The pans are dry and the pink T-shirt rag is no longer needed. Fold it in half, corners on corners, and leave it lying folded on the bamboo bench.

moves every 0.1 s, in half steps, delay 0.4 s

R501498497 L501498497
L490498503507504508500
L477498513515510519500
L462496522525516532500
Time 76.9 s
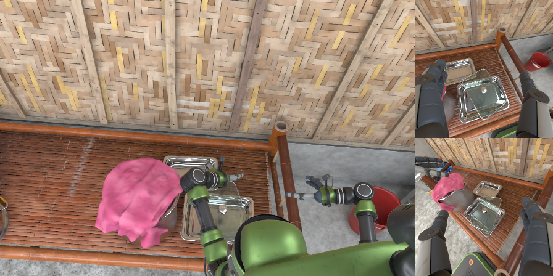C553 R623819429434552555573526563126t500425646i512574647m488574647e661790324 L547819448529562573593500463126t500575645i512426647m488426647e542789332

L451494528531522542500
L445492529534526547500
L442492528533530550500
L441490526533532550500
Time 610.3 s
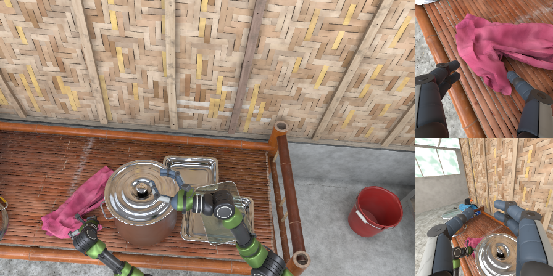C553 R485773407422496563563500578035t500473646i512526647m488526646e588839353 L389922426448579531557505582084t500551646i512450647m488450647e474916355

R502498496 L513566502
L507542501
L504518500
hold
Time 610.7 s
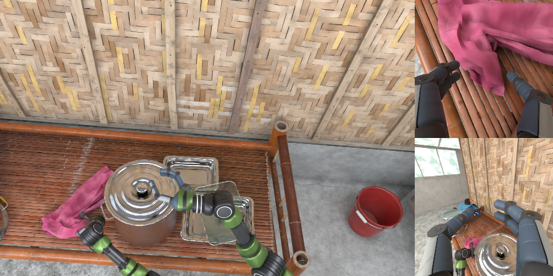C553 R484773407422496563563500578035t500473646i512526647m488526646e587839353 L393935430450583526554506584084t500551646i512450647m488450647e478921357

hold
hold
hold
Lt500495500i500504500m500505500
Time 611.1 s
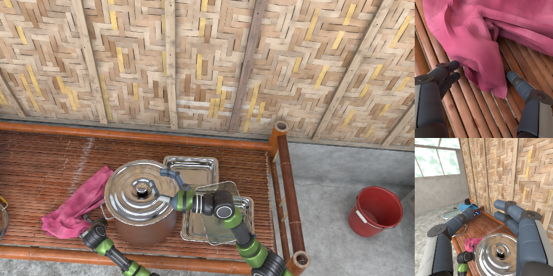C553 R485772407422496563563500578035t500473646i512526647m488526646e588839353 L394941430450583526554506584084t500551646i512450647m488450647e480924356

hold
Li500504500m500505500
Lt500495500i500504500m500505500
Lt500495500i500505500m500505500
Lt500495500m500505500
Lt500495500i500505500m500505500
Lt500495500i500505500m500505500
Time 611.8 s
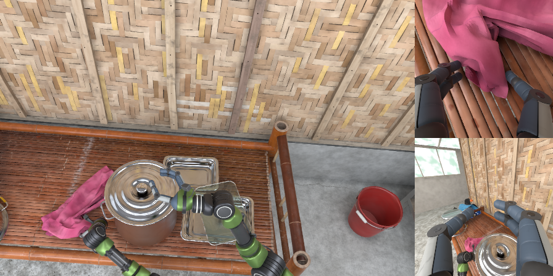C553 R484772407422496563563500578035t500473646i512526647m488526646e588839353 L394941430450583526554506584074t500546646i512454647m488455647e480924356

Lt500495500i500505500m500505500
Lt500495500i500505500m500505500
Lt500495500i500505500m500505500
Lt500495500i500505500m500505500
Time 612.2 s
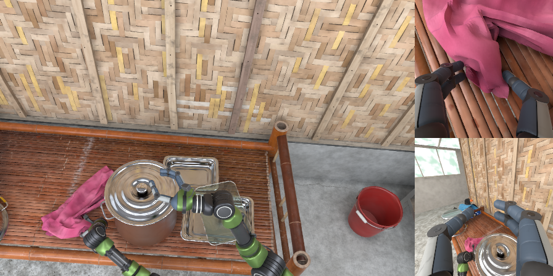C553 R484772407422496563563500578035t500473646i512526647m488526646e588839353 L394941430450583526554506584062t500539646i512459647m488461647e480924356

Lt500495500i500505500m500505500
Lt500495500i500505500m500505500
Lt500495500i500506500m500505500
Lt500494500i500506500m500505500
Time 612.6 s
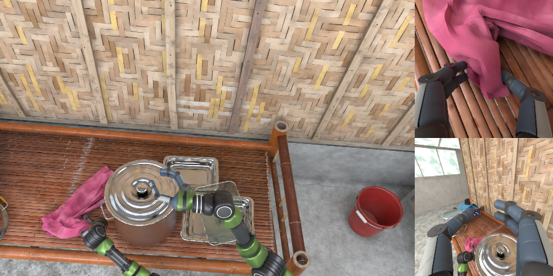C553 R484772407422496563563500578035t500473646i512526647m488526646e588839353 L394941430450583526554506584050t500534646i512465647m488467647e480924356

Lt500494500i500506500m500505500
Lt500494500i500506500m500505500
Lt500494500i500506500m500505500
Lt500494500i500506500m500505500
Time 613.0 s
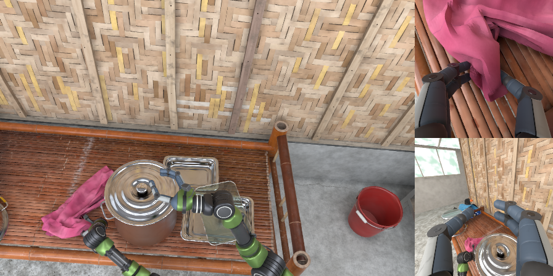C553 R484772407422496563563500578035t500473646i512526647m488526646e588839353 L394941430450583526554506584038t500527646i512471647m488473647e480924356

Lt500494500i500506500m500505500
Lt500494500i500506500m500505500
Lt500494500i500506500m500505500
Lt500494500i500506500m500505500
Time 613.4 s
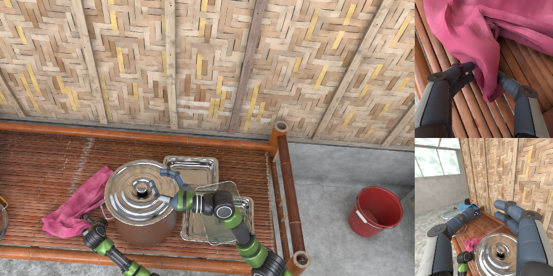C553 R484772407422496563563500578035t500473646i512526647m488526646e588839353 L394941430450583526554506584026t500521646i512477647m488478647e480924356

Lt500494500i500506500m500505500
Lt500494500i500507500m500505500
Lt500494500i500507499m500505500
Lt500494500i500507499m500506500
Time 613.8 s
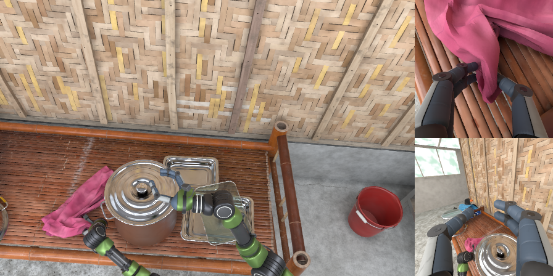C553 R484772407422496563563500578035t500473646i512526647m488526646e588839353 L394941430450583526554506584011t500513646i512484647m488484647e480924356

Lt500494499i500507499m500506500
Lt500494499i500507499m500507499
Lt500498499i500508499m500508499
Li500504498
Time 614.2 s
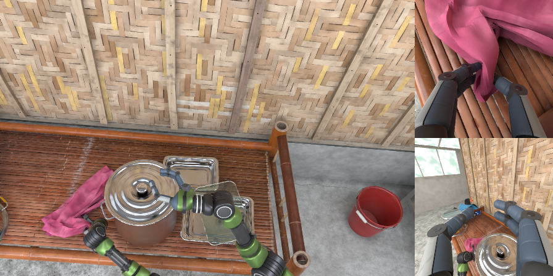C553 R485772407422496563563500578035t500473646i512526647m488526646e588839353 L394940430450583526554506584001t500507646i512490648m488489647e480924356

Lt500497498m500509498
Lt500492497i500508497m500506497
Lt500481491i500516493m500514493
Lt500472483i500524488m500522488
Lt500469479i500527485m500525486
hold
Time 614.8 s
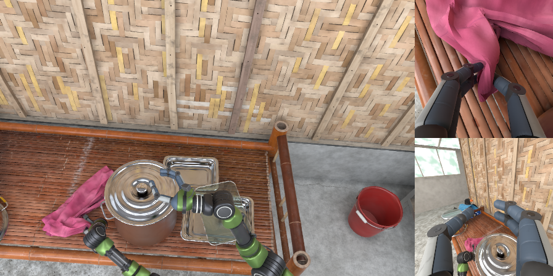C553 R485772407422496563563500578035t500473646i512526647m488526646e588839353 L394940430450582526554506584000t500507647i512492648m488492648e480924356

hold
Lt500471481
hold
hold
hold
L502496499
hold
hold
hold
Lt500473482i500525487m500523488
Lt500478487i500521490m500519491
Lt500483491i500516493m500514494
Lt500485492i500515493m500513494
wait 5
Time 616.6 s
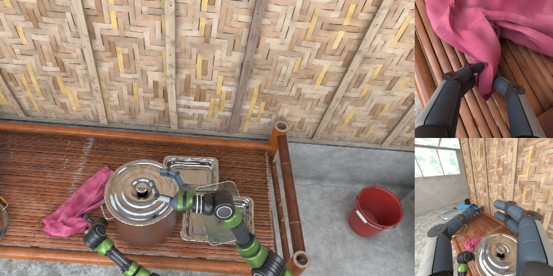C553 R484772407422496563563500578035t500473646i512526647m488526646e588839353 L394940430450583526554506584000t500505646i512493648m488493647e480924357

hold
hold
L502496499
hold
hold
L499496498
hold
hold
L502496499
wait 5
L503488494504500502500
L505480488509500504500
L507474484513500506500
L507474484514500508500
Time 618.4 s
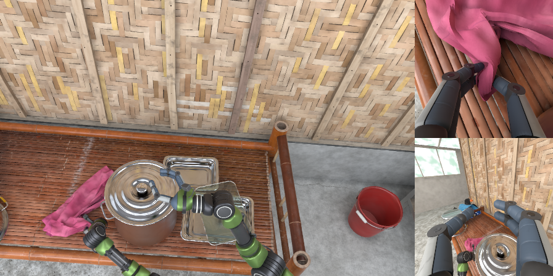C553 R484772407422496563563500578035t500473646i512526647m488526646e588839353 L394940430450583526554506584000t500505646i512493648m488493647e480924357

L509476483512500509500
L508478482512500509500
L510480481512502509500
L509482479512502509500
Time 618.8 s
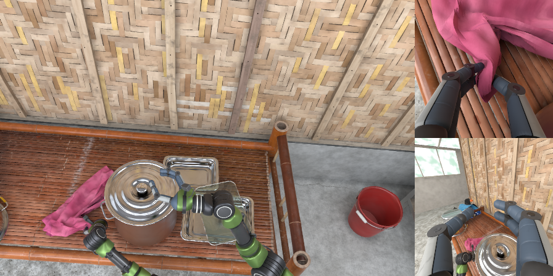C553 R484772407422496563563500578035t500473646i512526647m488526646e588839353 L395937428447579531554503584000t500505646i512493648m488493647e481927354

L509482479512502509500
L511484480510502510500
L511484480510502510500
L510486478510504513500i500515494
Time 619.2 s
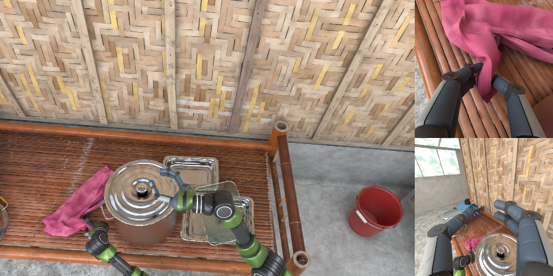C553 R484772407422496563563500578035t500473646i512526647m488526646e588839353 L396933425443574537554500584000t500505646i512493648m488493647e483933351

L510486478510504513500
L510488478507504512500
L510490478507504512500
L512492477507506512500
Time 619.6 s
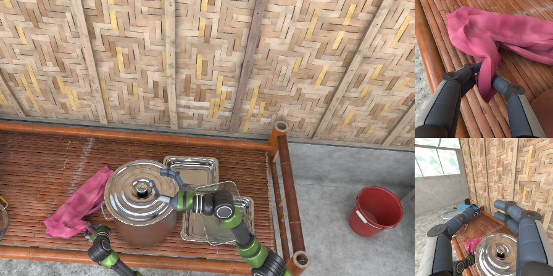C553 R485772407422496563563500578035t500473646i512526647m488526646e588839353 L397931423440568541555498583000t500505646i512493648m488493647e485938347

L512492477507506512500
L510494478507504512500
L507494484
L505496493503502505500
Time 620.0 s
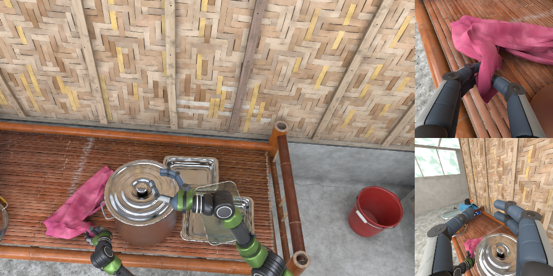C553 R485772407422496563563500578035t500473646i512526647m488526646e588839353 L399929419436562546558499582000t500506646i512493648m488493647e488942344

hold
hold
hold
L486484496
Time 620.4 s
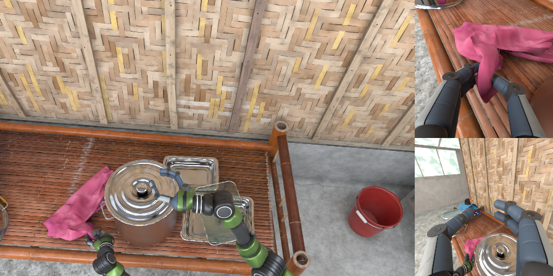C553 R484772407422496563563500578035t500473646i512526647m488526646e588839353 L400929416434556550560500580000t500506646i512493648m488493647e490946341

L472468495499500498500
L460458495
L459456496496500498500
L454460496496500498500
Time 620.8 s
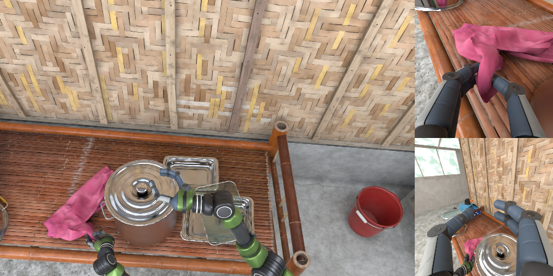C553 R484772407422496563563500578035t500473646i512526647m488526646e588839353 L399928416434556550560500580000t500506646i512493648m488493647e490945341

L452464497496500498500
L449472499498500497500
L445476501497500495500
L444480502497500495500
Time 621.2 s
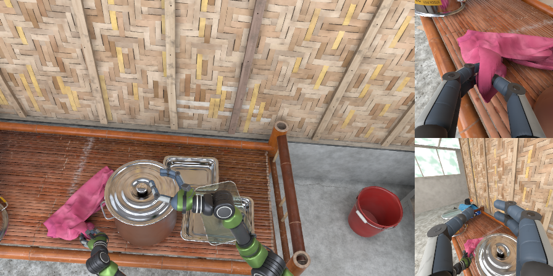C553 R484772407422496563563500578035t500473646i512526647m488526646e588839353 L393922415434557549560500580000t500506646i512493648m488493647e483938343

L442484503494500494500
L443486505494500494500
L444488507494500494500
L445490508495500491500t500482490i500517492m500515493
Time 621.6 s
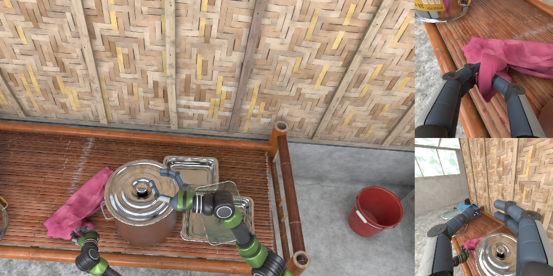C553 R484772407422496563563500578035t500473646i512526647m488526646e588839353 L383918416436560548560500580000t500506646i512493648m488493647e476928344

L451492507495498491500t500483491i500516493m500514494
L467494503t500480489i500518491m500516492
Lt500478487i500520490m500518491
Lt500483491i500516493m500514494
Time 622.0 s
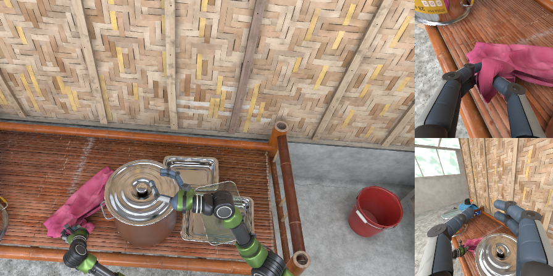C553 R484772407422496563563500578035t500473646i512526647m488526646e588839353 L373916417439565546560500580000t500506646i512493648m488493647e469915346

Lt500484492i500514493m500513494
L502496499
hold
hold
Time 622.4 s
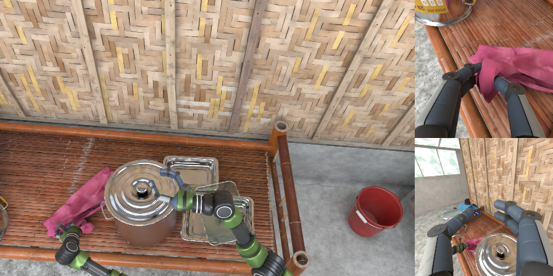C553 R484772407422496563563500578035t500473646i512526647m488526646e588839353 L368916418440567544560500580000t500505646i512493648m488493647e466907346

L509506492
L522520485
L529532479
L533538477
L535538476
L537538476
L535538477
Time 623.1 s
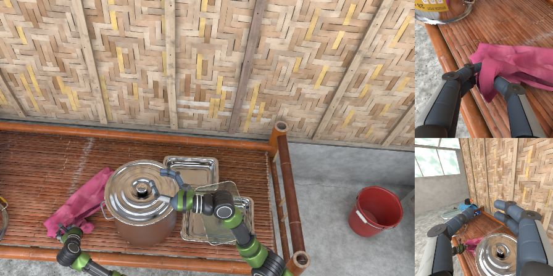C553 R484772407422496563563500578035t500473646i512526647m488526646e588839353 L371919416440567545560500580000t500505646i512493648m488493647e468913345

L532536479
L523526484
L515512489
hold
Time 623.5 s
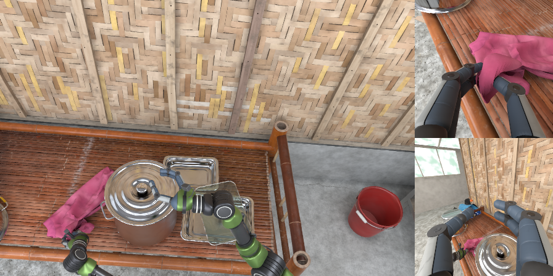C553 R485772407422496563563500578035t500473646i512526647m488526646e588839353 L378927412440567544559500580000t500505646i512493648m488493647e473924343

hold
hold
L506498515499500498500
L513498532496498498500
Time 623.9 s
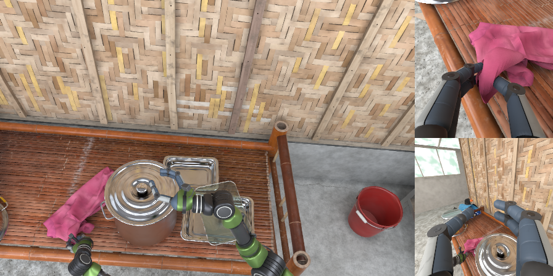C553 R485772407422496563563500578035t500473646i512526647m488526646e588839353 L380930410440567544560500580000t500505646i512493648m488493647e475929341

L519498542495498496500
L520498544495498496500
L521498545496498493500
L523498544496496493500
L523498544496498493500
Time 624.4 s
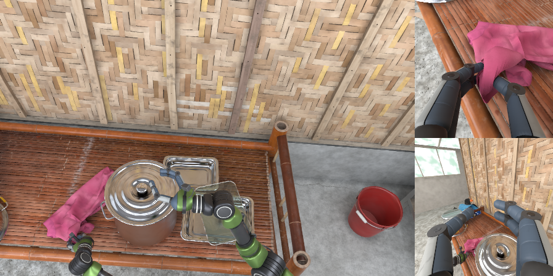C553 R484772407422496563563500578035t500473646i512526647m488526646e588839353 L382930414441568543559500581000t500505646i512493648m488493647e475928344

L522500543496498493500
L521504541496498493500
L522512538494498494500
L520522530494500494500
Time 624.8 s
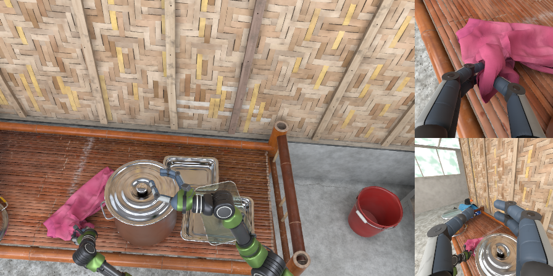C553 R484772407422496563563500578035t500473646i512526647m488526646e588839353 L385930422443572540558500582000t500505646i512493648m488493647e476926349

L516532523497500495500
L510538513498500497500
L506540506i500515494
L503528501
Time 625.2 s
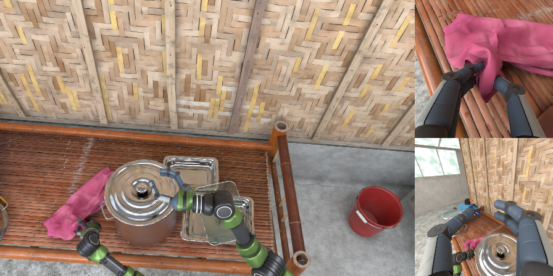C553 R484772407422496563563500578035t500473646i512526647m488526646e588839353 L388932428445575538557500582000t500505646i512493648m488493647e477924353

hold
hold
hold
L507500492t500482490i500517492m500515493
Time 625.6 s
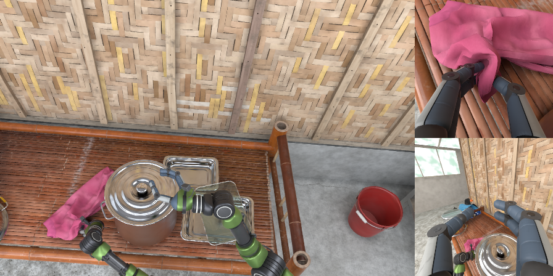C553 R484772407422496563563500578035t500473646i512526647m488526646e588839353 L390939431447576537557500582000t500505646i512493648m488493647e479925354

L514500485t500479488i500519491m500517492
L518500478t500476486i500521489m500519490
L519498477t500474484i500523488m500521489
L519498477t500472481i500525486m500523487
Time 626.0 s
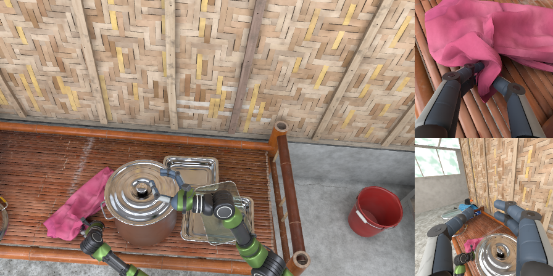C553 R485772407422496563563500578035t500473646i512526647m488526646e588839353 L390940430447576537557500582000t500505646i512493648m488493647e479926353

L519498477t500471481i500526486m500524487
L519498477t500473483i500524487m500523488
L518498476t500478487i500520490m500518491
L518498476t500479489i500519491m500517492
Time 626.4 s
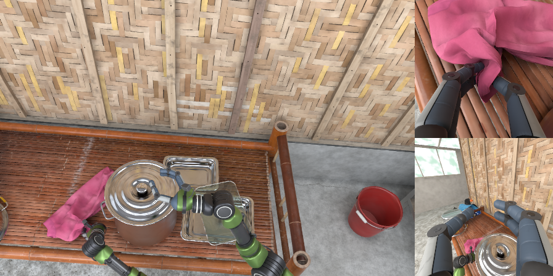C553 R485772407422496563563500578035t500473646i512526647m488526646e588839353 L393940427447576537557500582000t500505646i512493648m488493647e481930351

L519498477t500485493i500515494m500513495
L518496478t500483491i500516493m500514494
L518498478t500484492i500515493m500513494
L518496478
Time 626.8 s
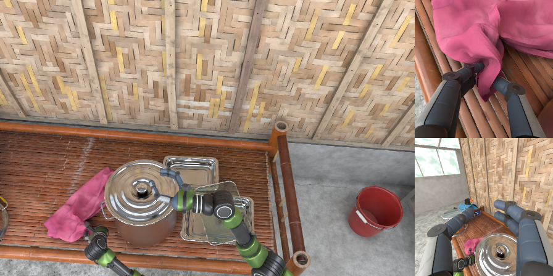C553 R485772407422496563563500578035t500473646i512526647m488526646e588839353 L396940423447576537557500582000t500505646i512493648m488493647e483934349

L519496480
L514496485
hold
hold
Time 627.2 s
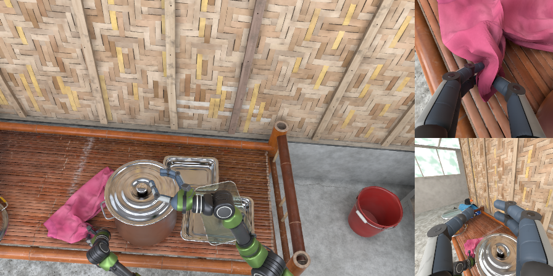C553 R484772407422496563563500578035t500473646i512526647m488526646e588839353 L399940419447576537557500582000t500506646i512493648m488493647e485938347

hold
hold
L497482499501500502500
L496466500502500503500
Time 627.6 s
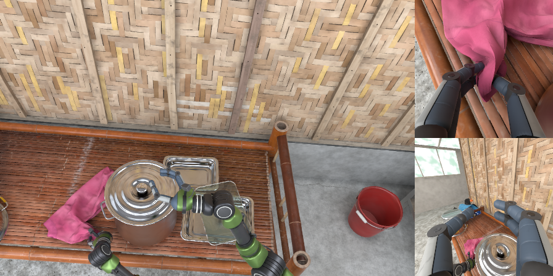C553 R485772407422496563563500578035t500473646i512526647m488526646e588839353 L401940418447576537557500582000t500506646i512493648m488493647e486939346

L487456498506500506500
L482456497507500508500
L474466487509502511500
L469476478509502511500
L467484470509504511500
L466488469509504511500
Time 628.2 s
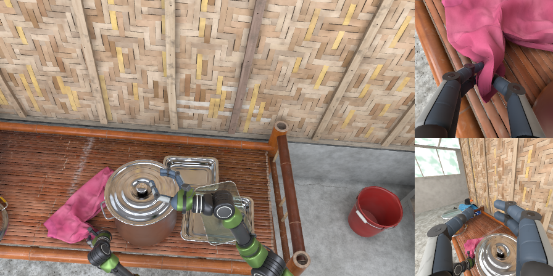C553 R485772407422496563563500578035t500473646i512526647m488526646e588839353 L399935418445575538557500582000t500506646i512493648m488493647e484937346

L467492466507504512500
L470494467506504510500
L479496475504502507500
hold
